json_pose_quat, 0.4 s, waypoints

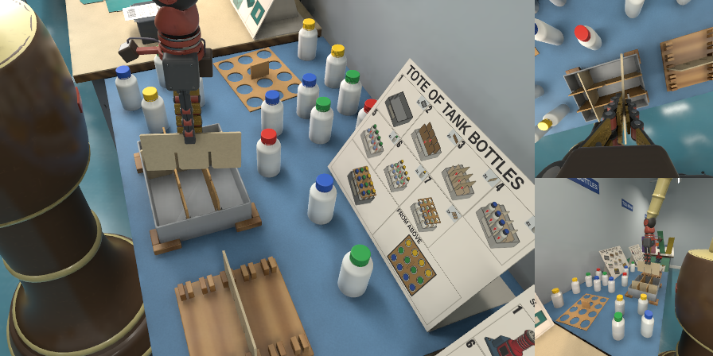R 392 -236 219, -6 -1 -100, -25 -97 2, 3. Base. Camera 322 -855 777, 22 63 -75, 94 -34 0
{"arm": {"position": [0.392, -0.236, 0.219], "rotation": [0.009, 0.992, -0.125, -0.028], "gripper": 0.003}, "base": [0.000, 0.000, 0.000]}

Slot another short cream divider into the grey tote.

{"arm": {"position": [0.385, -0.183, 0.203], "rotation": [0.001, 0.999, -0.014, -0.035], "gripper": 0.000}}
